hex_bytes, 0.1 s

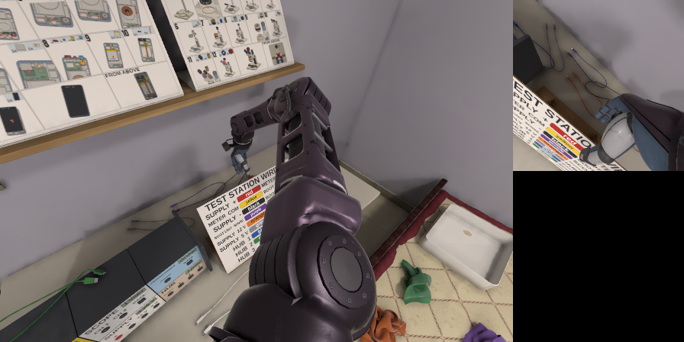R -50 543 545, 30 87 -40, -52 50 69, 52, tips 13 7 105, 17 71 106, 3 72 106, -11 71 102, -23 73 91. Base. Head -65 44. Camera 1645, 0 70 71, 100 0 0

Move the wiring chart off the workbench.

7FC8038048008008007548008008008007EB7FF80080080080180C8017FD7F2807800800800800800
